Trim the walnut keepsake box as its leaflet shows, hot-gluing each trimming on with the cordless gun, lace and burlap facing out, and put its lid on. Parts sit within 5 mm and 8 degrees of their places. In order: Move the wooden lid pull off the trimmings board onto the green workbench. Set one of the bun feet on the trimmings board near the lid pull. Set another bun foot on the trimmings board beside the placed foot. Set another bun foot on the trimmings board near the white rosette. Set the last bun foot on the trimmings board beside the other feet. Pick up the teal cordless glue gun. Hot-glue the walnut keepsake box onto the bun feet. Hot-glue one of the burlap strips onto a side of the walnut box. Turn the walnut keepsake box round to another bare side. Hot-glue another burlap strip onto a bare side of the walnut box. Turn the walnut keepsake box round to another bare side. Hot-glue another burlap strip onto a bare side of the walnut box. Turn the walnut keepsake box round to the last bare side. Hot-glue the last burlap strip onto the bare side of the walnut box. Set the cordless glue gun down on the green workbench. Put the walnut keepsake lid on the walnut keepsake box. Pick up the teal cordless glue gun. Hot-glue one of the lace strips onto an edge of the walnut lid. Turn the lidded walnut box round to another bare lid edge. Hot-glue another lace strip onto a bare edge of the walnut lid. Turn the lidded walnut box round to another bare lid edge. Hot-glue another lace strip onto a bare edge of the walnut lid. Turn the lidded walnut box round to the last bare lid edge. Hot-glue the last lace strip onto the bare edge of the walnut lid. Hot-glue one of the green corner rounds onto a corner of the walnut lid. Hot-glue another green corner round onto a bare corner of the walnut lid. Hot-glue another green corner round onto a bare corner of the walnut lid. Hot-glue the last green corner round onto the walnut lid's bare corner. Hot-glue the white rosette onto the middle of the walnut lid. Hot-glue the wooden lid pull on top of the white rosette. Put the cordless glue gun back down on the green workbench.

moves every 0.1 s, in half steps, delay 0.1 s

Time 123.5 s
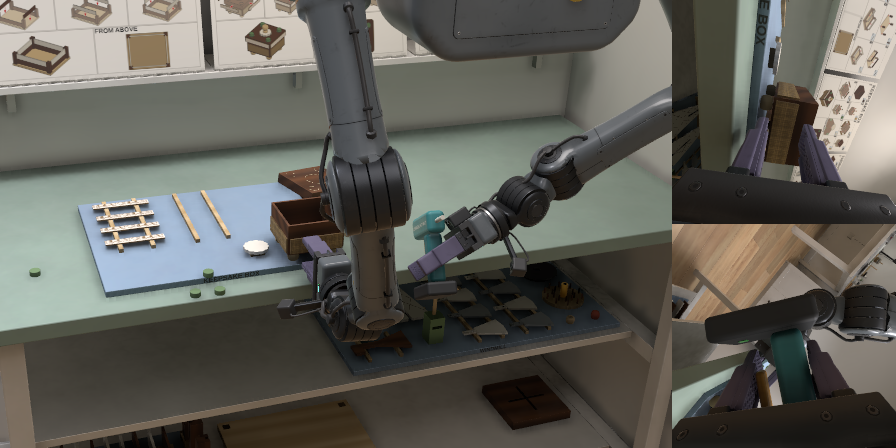C526 R537696608419539457513439422051e654622637 L494699630466500594500400500037e512625528

R499518502e500520500 Le497510486
R500508500
hold
hold
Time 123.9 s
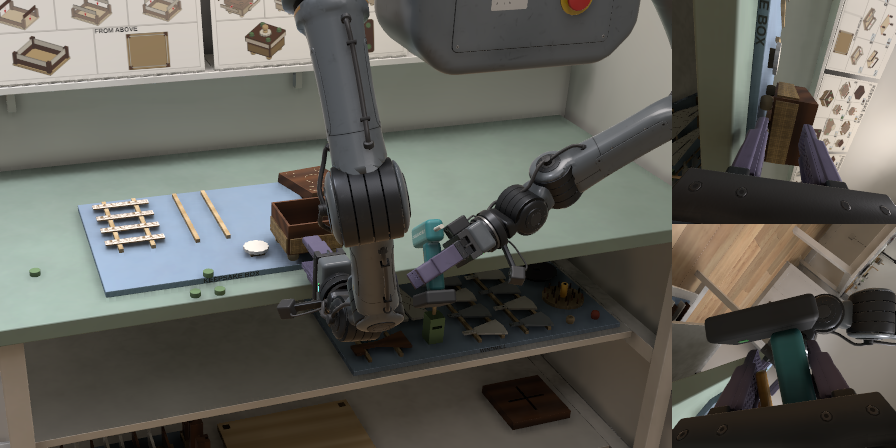C526 R537698608419539457513439422051e654625637 L494699630466500594500400500037e511626526

hold
R501494518504502502507 L500490500499504491523
R504488538510506502500 L500478500500508480500
R503482571520510504500 L497460503499514467500
R505480597528512505500 L496444509496518453500
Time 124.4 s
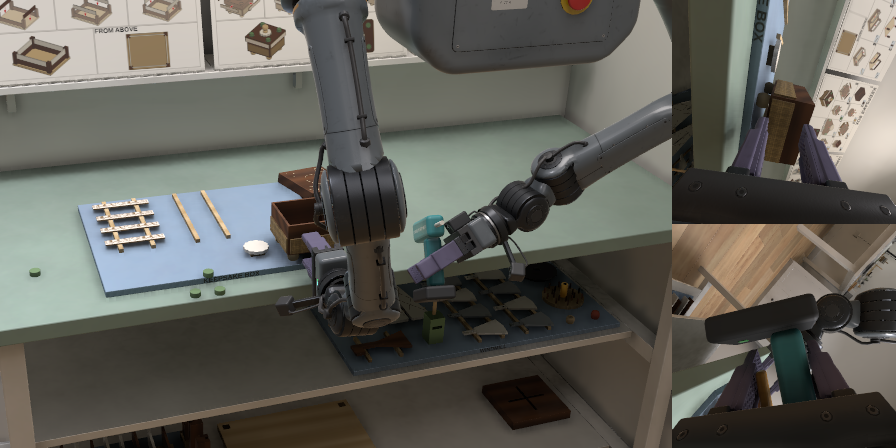C526 R538697614417540461511444418051e657622638 L494695630470503595489401500037e507622520

R505484617533514505500 L494438515493518445500
R507490624533516503500 L493440523487516443500
R507496624534516501500 L493446532483514443500
R507500624534516501500 L492452540478510443500
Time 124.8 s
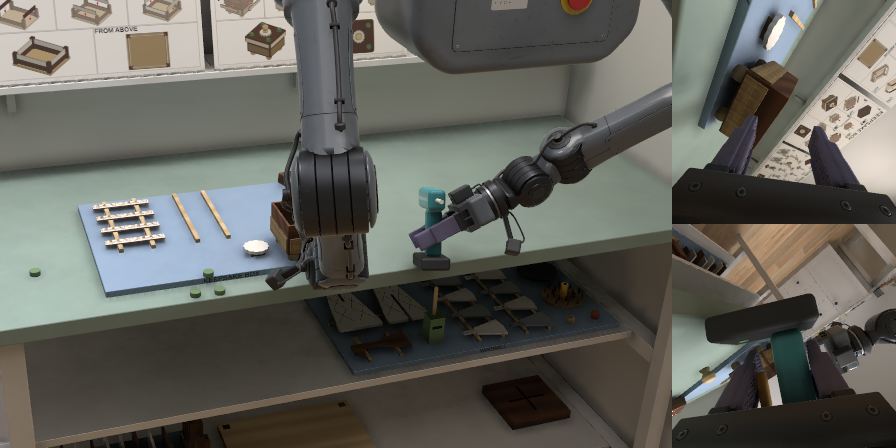C526 R539694640412545481503466406051e661618642 L493682634487520597450414511060e497614510

R508502622535514499500 L487462551473504445500
R509502614532514496500e499492519 L487470562468500448500e471524523
R506500589525512497500 L487480573464496450500e470544546
R505498556516508498500 L486490581461492453500e464560570
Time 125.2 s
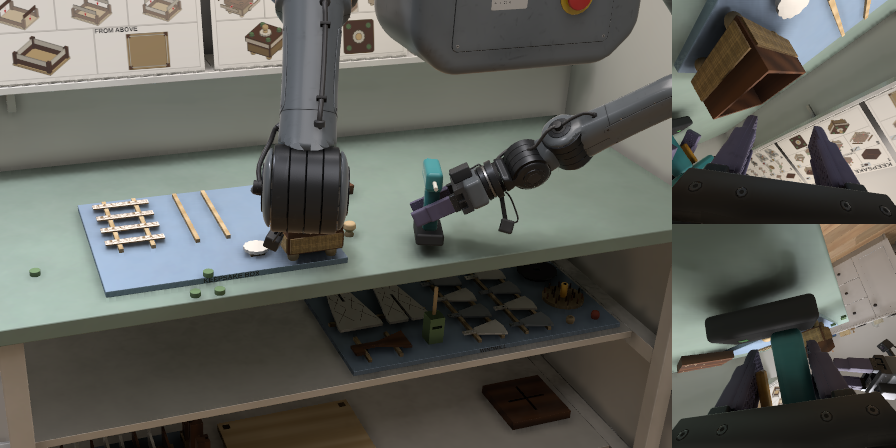C526 R540694665412548502492490401051e660617645 L490674646502542591421445527060e490619514

R502498527507504499500 L485498589458486456500e466574598
L486506596456480460500
L486512602457474467500
L487520605458468472500
